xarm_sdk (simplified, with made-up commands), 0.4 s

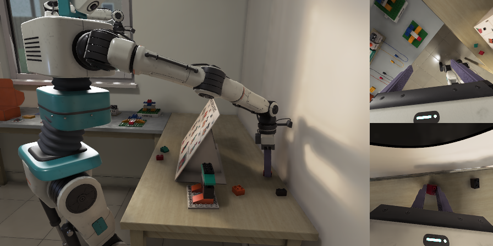R 568 -527 15, 6 -10 -99, -89 -45 0, 31. L 436 339 396, 0 0 -100, 0 -100 0, 128. Base. Camera -270 -864 445, 69 67 -27, 70 -72 3
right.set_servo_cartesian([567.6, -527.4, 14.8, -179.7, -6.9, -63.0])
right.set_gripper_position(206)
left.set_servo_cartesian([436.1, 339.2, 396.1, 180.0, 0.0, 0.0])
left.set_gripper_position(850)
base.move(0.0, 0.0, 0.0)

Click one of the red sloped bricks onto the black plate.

right.set_servo_cartesian([548.5, -526.7, 60.7, -177.2, -5.6, -84.3])
right.set_gripper_position(140)
base.move(-0.1, 0.0, 0.0)
